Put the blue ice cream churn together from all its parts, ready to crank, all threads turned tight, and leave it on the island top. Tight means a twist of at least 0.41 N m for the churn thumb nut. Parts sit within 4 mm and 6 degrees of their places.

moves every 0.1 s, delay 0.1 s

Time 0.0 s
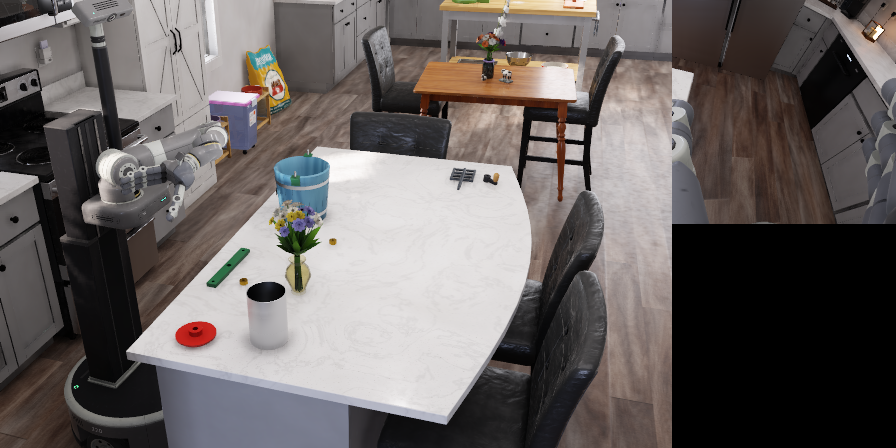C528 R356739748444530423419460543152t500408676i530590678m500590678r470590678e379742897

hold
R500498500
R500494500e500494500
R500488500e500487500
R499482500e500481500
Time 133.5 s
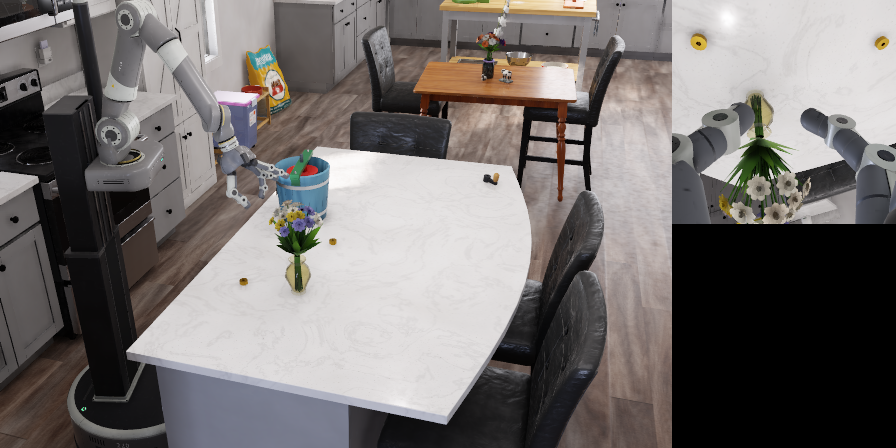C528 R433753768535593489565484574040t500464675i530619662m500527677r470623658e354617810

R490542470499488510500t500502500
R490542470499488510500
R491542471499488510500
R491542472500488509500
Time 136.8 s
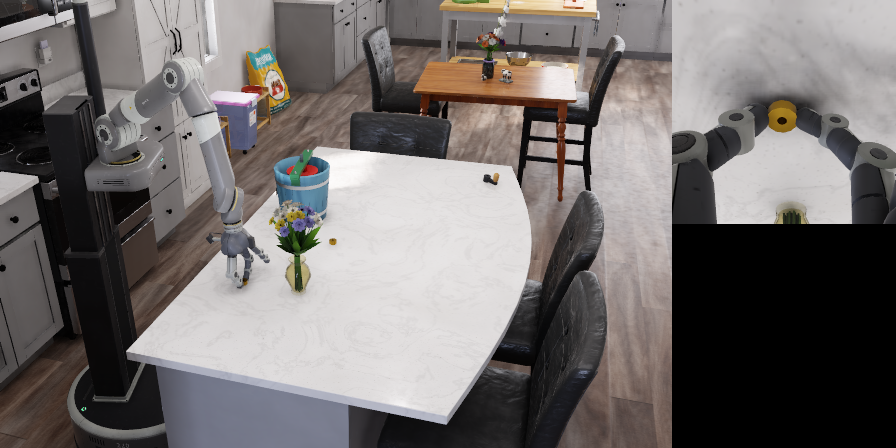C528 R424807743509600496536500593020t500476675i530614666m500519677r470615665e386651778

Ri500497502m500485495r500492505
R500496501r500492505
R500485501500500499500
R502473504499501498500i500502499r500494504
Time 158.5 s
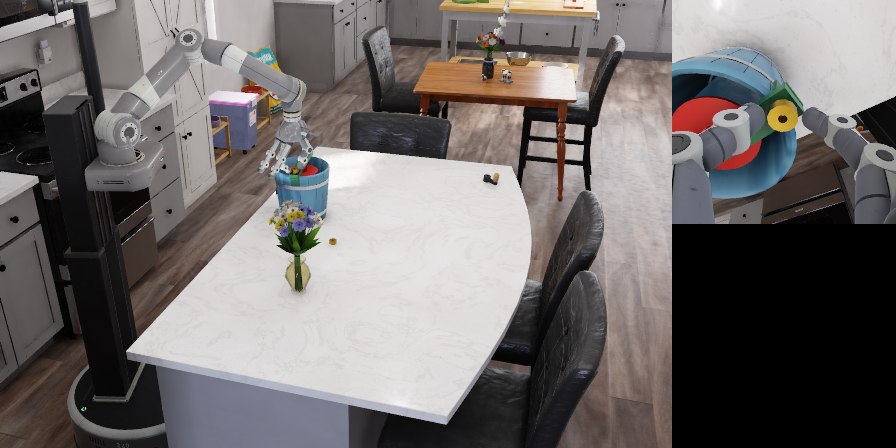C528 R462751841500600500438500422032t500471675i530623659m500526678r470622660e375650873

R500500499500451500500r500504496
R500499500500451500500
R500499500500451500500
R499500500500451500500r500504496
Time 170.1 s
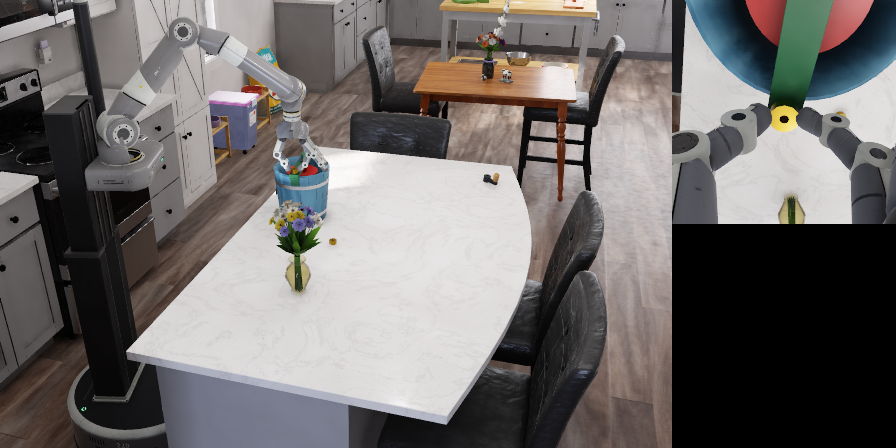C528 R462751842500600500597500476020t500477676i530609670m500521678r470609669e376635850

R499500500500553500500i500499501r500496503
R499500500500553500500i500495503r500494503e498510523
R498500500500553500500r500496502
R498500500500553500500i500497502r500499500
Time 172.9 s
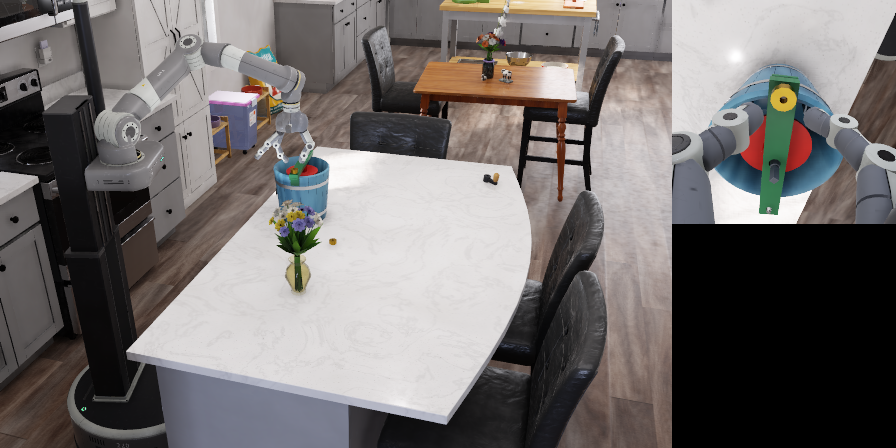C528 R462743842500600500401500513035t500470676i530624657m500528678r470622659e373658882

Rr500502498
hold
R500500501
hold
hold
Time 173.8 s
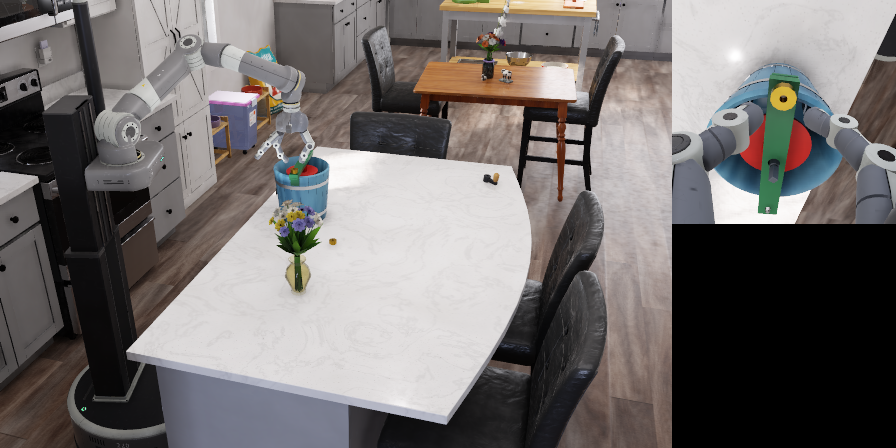C528 R462743842500600500400500508035t500470676i530624657m500528678r470624657e373658882

R500500499500484500500
R500500498500482500500
R500500499500482500500
R500500500500482500500
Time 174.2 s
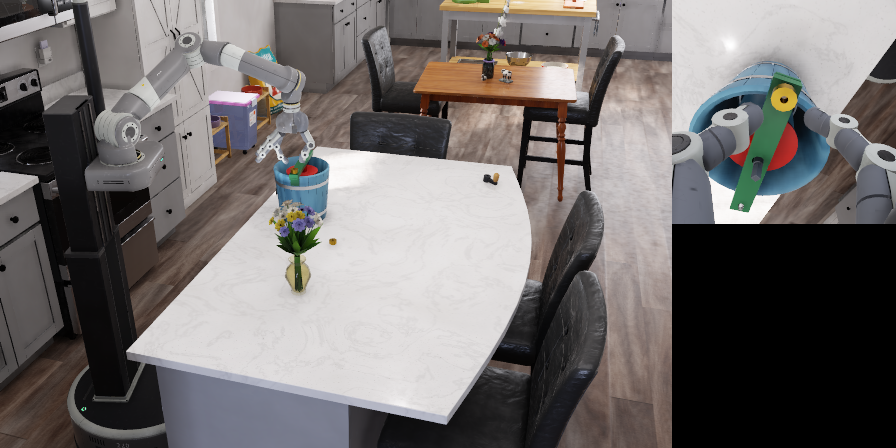C528 R462743842500600500401500483035t500470676i530624657m500528678r470624657e373654879

R499499500500481500500
R500499499500481500500
R500500500500482500500
R500500500500482500500
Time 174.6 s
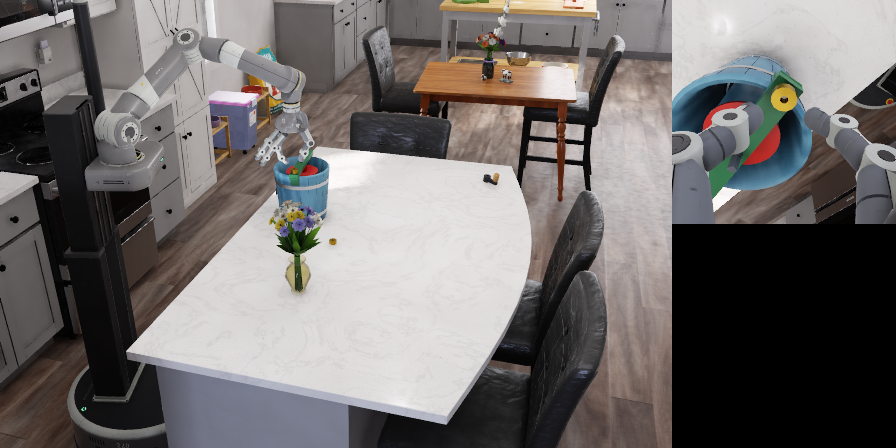C528 R462743842500600500410500456035t500470676i530624657m500528678r470624657e373650876

R499500500500481500500
R500499499500482500500
R500500499500482500500
R500500500500481500500
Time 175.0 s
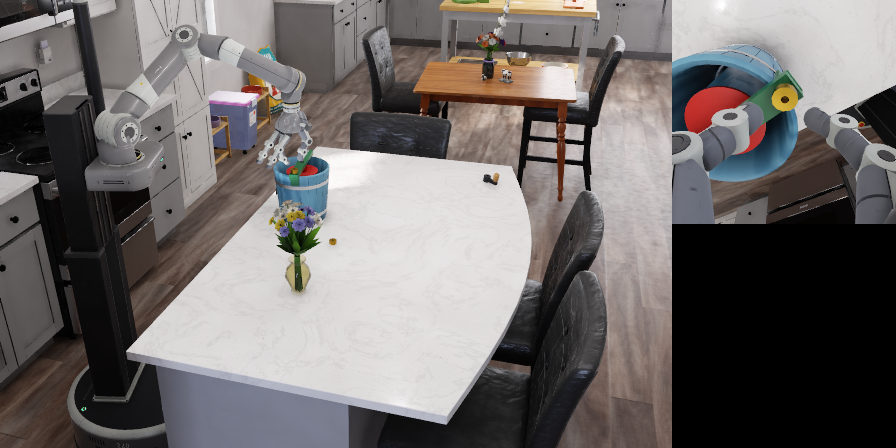C528 R462743842500600500426500432035t500470676i530624657m500528678r470624657e372647872

R500500500500481500500
R500500500500482500500
R500499499500482500500
R500500499500482500500
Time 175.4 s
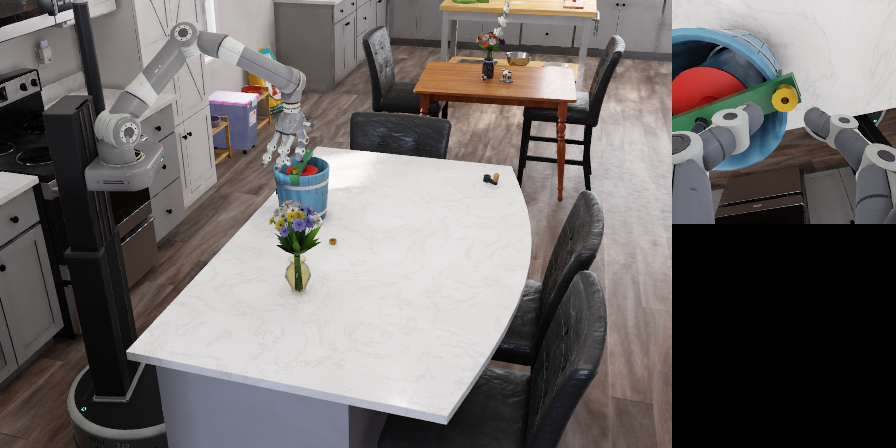C528 R462743842500600500449500414035t500470676i530624657m500528678r470624657e372644869

R500500500500482500500
R500500499500481500500
R500500500500481500500
R500499500500483500500
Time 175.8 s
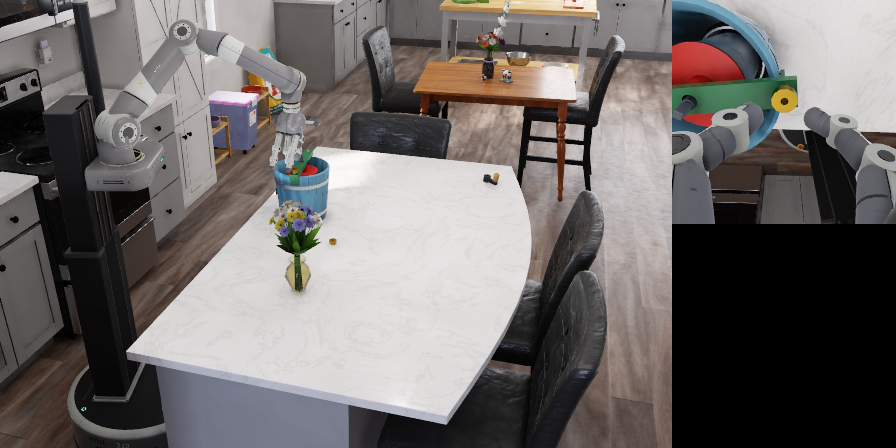C528 R462743841500600500476500403035t500470676i530624657m500528678r470624657e372641865

R499499499500484500500
R499500500501487500500
R500500500500492500500
R500500500500496500500
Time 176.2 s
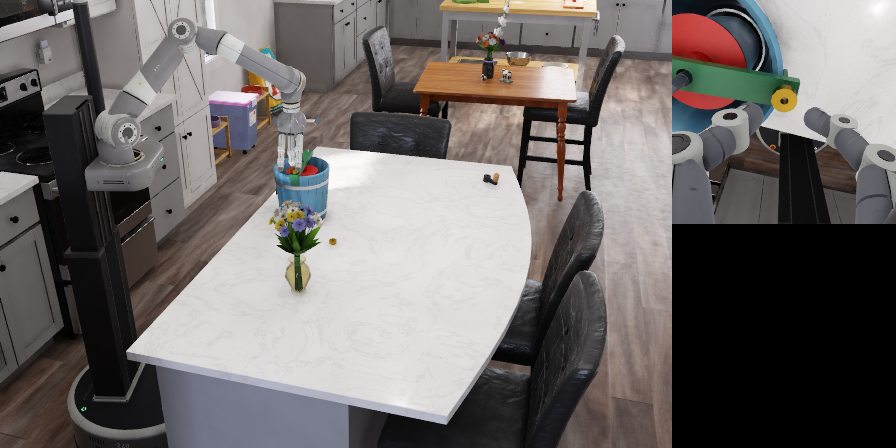C528 R462743841500600500498500400035t500469676i530624657m500528678r470624657e372639863

R500500500
hold
hold
hold
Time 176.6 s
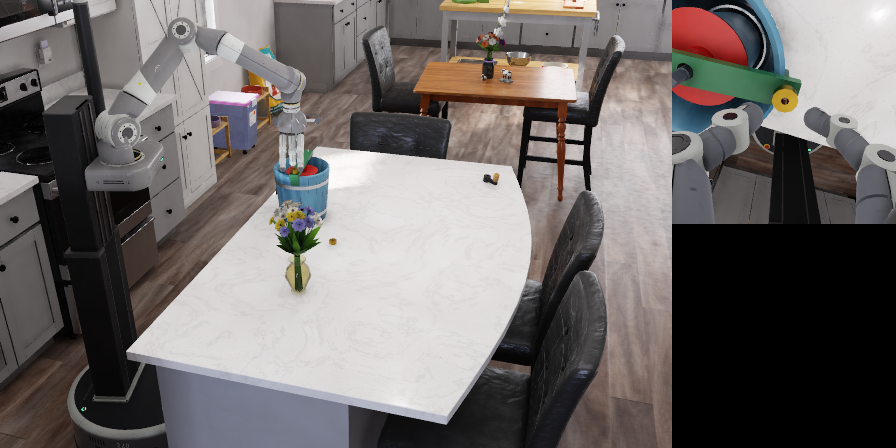C528 R462743841500600500500500400035t500470676i530624657m500528678r470624657e372639862

R500500500500497500500e500501502
R500500500500493500500
R500500500500489500500
R501500500500487500500
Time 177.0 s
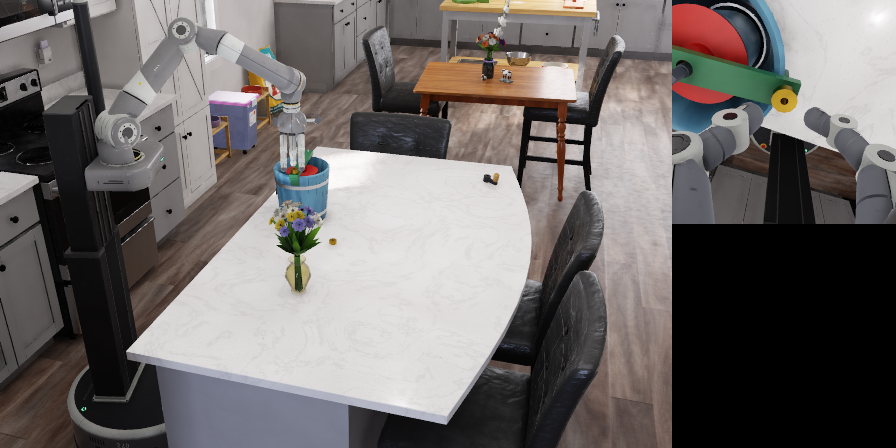C528 R462743842500600500508500400035t500469676i530624657m500528678r470624657e372639862

R501499500500486500500
R500499500500486500500
R500500500500489500500
R500500500500493500500
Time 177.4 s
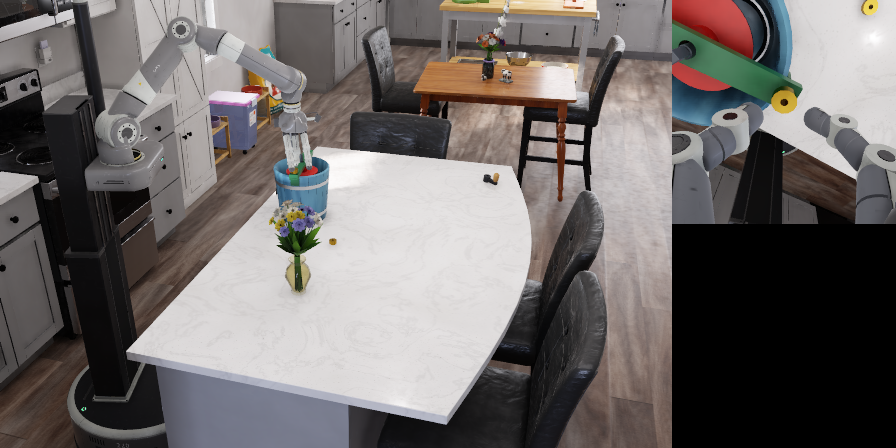C528 R462743841500600500528500404035t500470676i530624657m500528678r470624657e372637860

hold
hold
hold
R500503500500497500500
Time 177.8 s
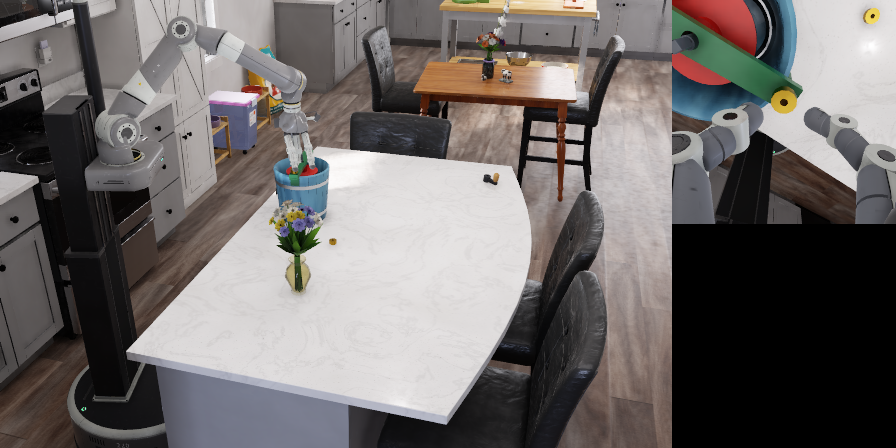C528 R462743841500600500532500405035t500469676i530624657m500528678r470624657e372637859

R500507501500494500500
R500512501
R500515500
R500514499
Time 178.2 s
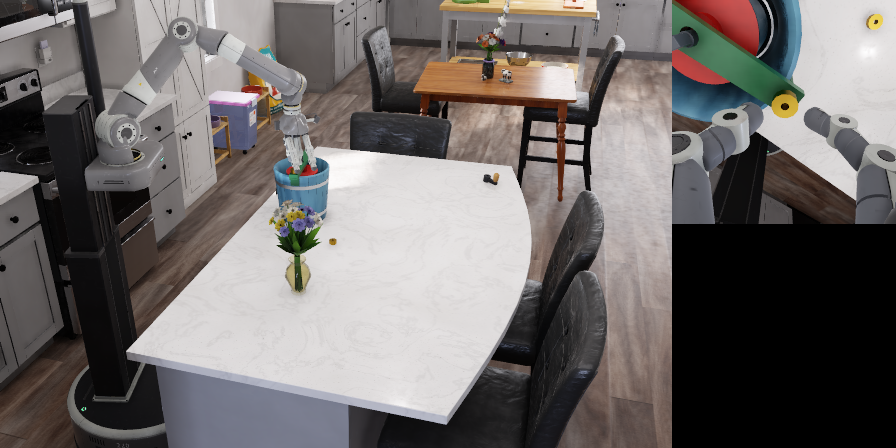C528 R462747842500600500537500407035t500470676i530624657m500528678r470624657e374639859

R500512499
R499508500
hold
hold
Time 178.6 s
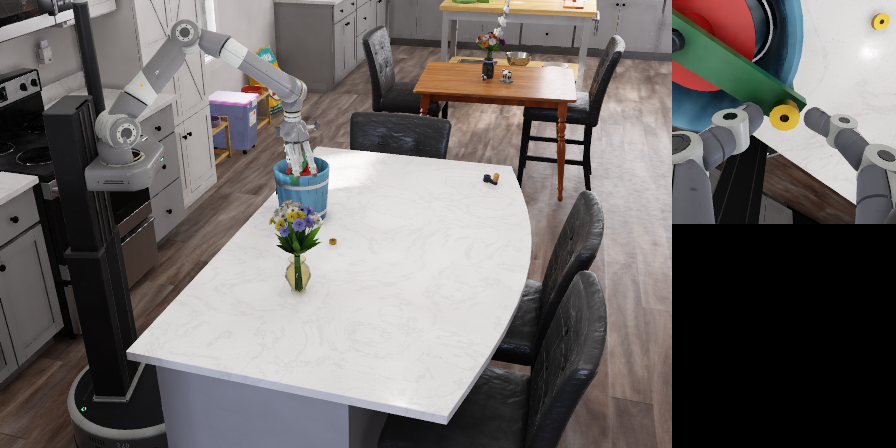C528 R462751842500600500537500407035t500470676i530624657m500528678r470624657e375640860

hold
Rt500505500m500495500
Rt500506500
Rt500506500m500494500
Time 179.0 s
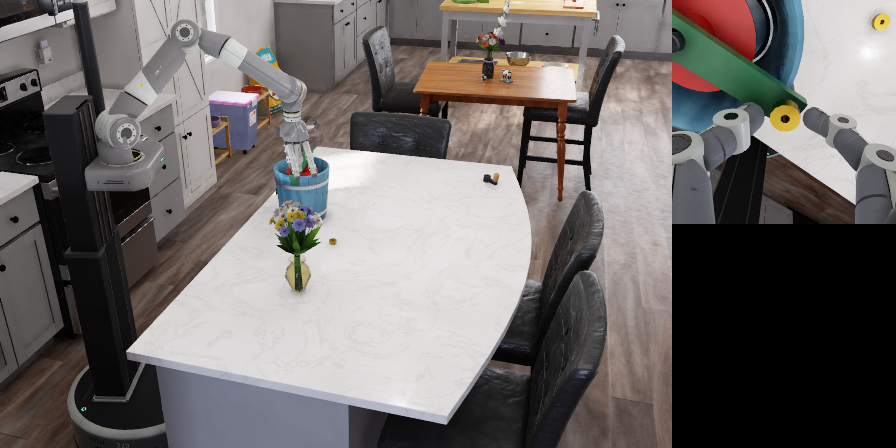C528 R462751842500600500537500407029t500473676i530624657m500525678r470624657e375640860

Rt500506500m500494500
Rt500506500m500499500
Rt500501499m500497499
Rt500504498i500498502m500492497r500498501
Rt500507497i500494505m500485495r500493506
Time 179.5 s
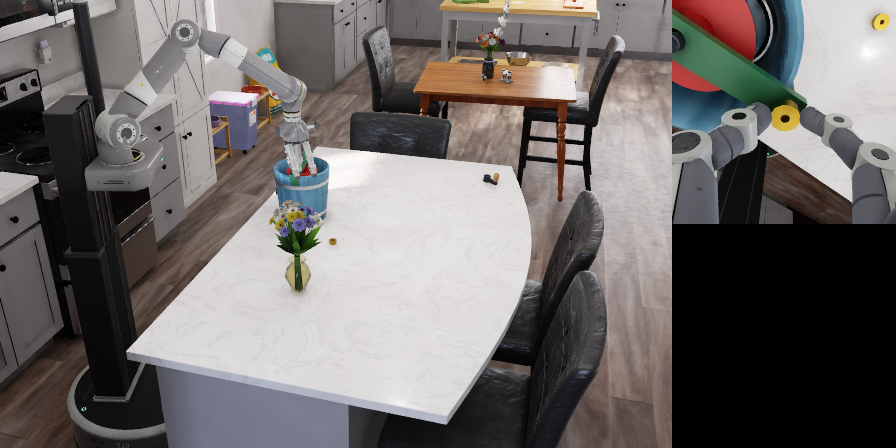C528 R462751842500600500537500407024t500477676i530624657m500524679r470624657e375640860

R500500500500503500500t500510497i500493506m500483494r500492506
R500499500500519500500i500492506r500492506
R500499500500536500500i500492506r500492506
R500500500500545500500t500509497i500492506r500492505e499513521
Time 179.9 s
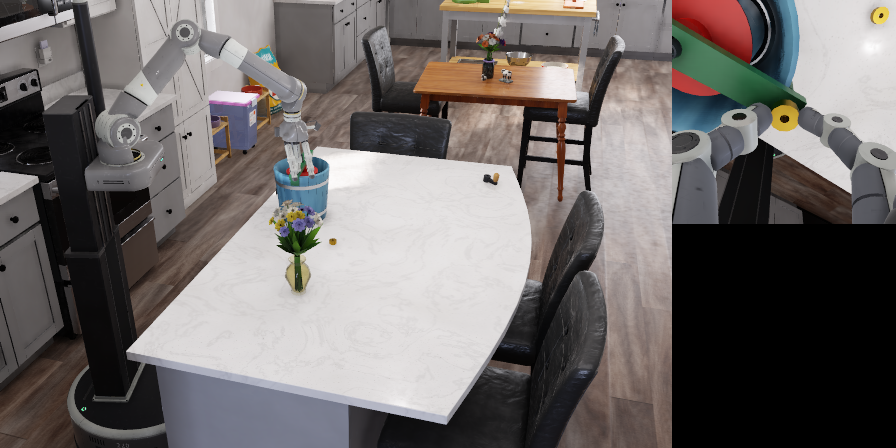C528 R462751841500600500518500402021t500477676i530616664m500522678r470615664e375642863

R500500500500547500500i500492505r500492505
R500499501500546500500i500492505r500492505
R500499501500546500500t500507498i500495503m500488496r500495503
R499500501500546500500t500502499i500502499m500496499r500501499
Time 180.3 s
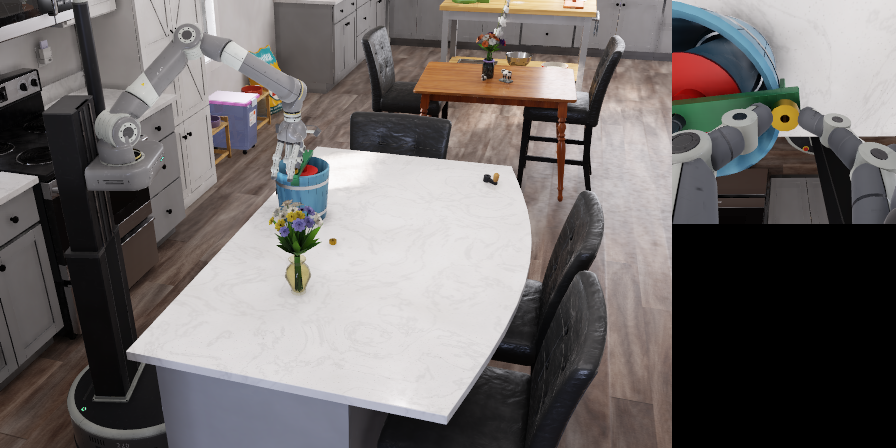C528 R463751841500600500449500414021t500478676i530606670m500522678r470605671e375648872

R500500501500541500500t500499500i500505497m500501500r500505497
R500500501500518500500t500498500m500502500
R500501499500491500500t500496500m500503500
R500501498500470500500t500495500m500503500
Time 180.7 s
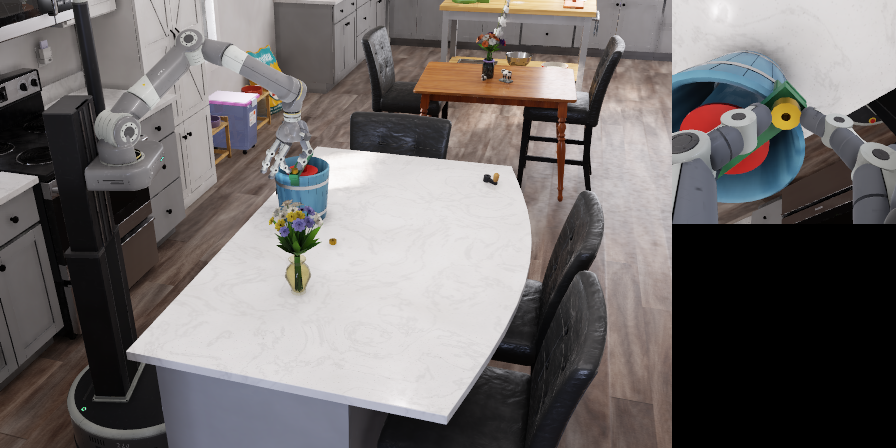C528 R462751842500600500419500442025t500476676i530610668m500525679r470609668e375651875

R500500499500457500500t500495500i500507495m500503499r500508495e499486485
R500499500500452500500i500511492m500501500r500511492
R500500500500451500500i500511492r500511492
R500500499500451500500i500507494r500508494
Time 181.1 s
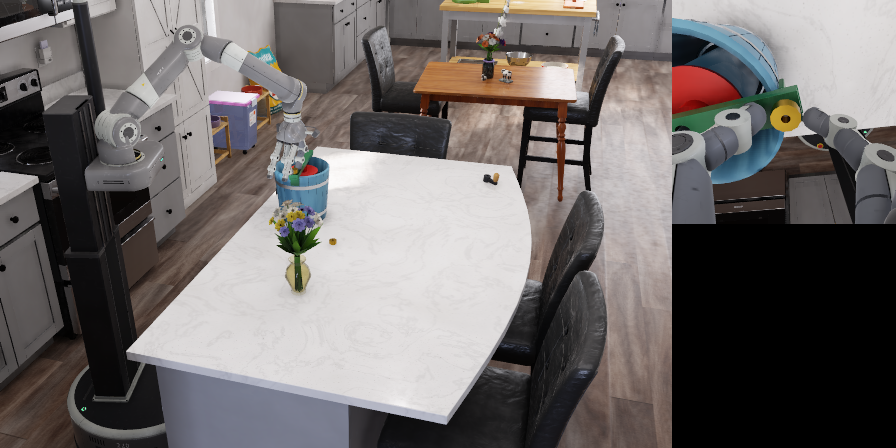C528 R462752842500600500470500404033t500471676i530618662m500527678r470618663e375645867

R500499499500452500500i500504496
R500499500500452500500r500502498
R500500501500451500500
R500500500500451500500i500501499r500503497e500491483
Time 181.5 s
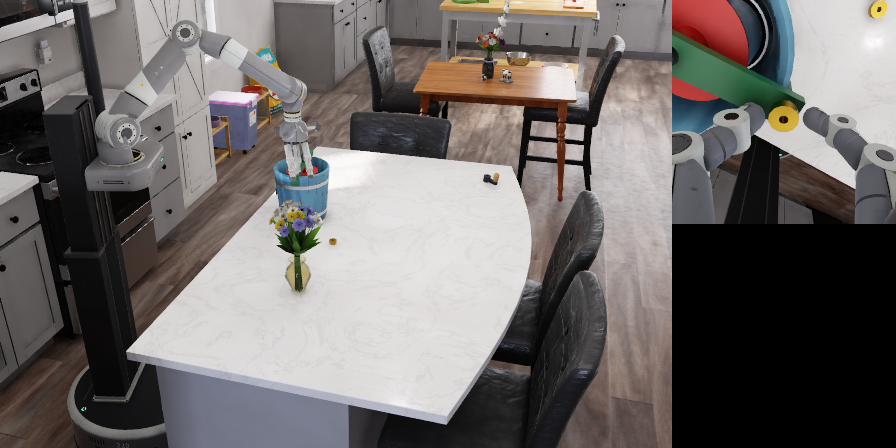C528 R463751842500600499544500410033t500471676i530624657m500527679r470622659e375639858

R499500499501452500500t500505500m500494500r500502498
R499499500501452500500
R500499500500454500500t500505500m500494500
R500500500500464500500t500502500m500493500r500503497
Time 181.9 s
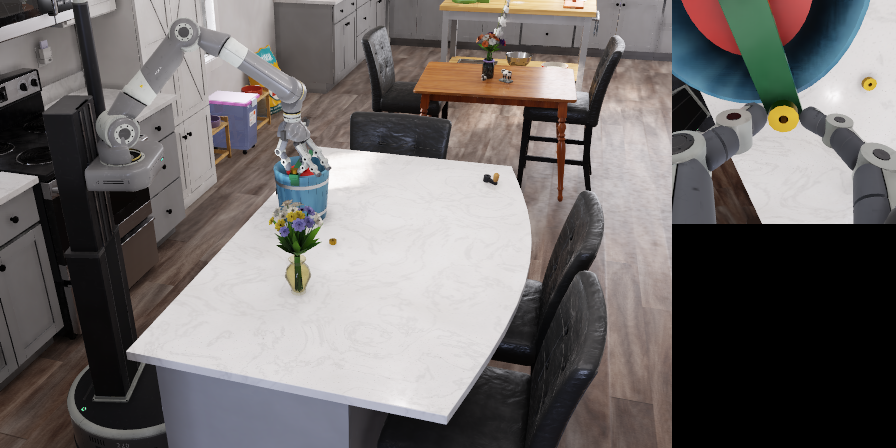C528 R463751842500600500593500463025t500474676i530624657m500523679r470621660e376635850

R500500500500477500500t500500499m500493500
R500500499500488500500t500503499i500500501m500495498r500503497
R500500500500497500500t500508497i500496504m500490495r500500499
R500500500500512500500t500512496i500493506m500485493r500496503
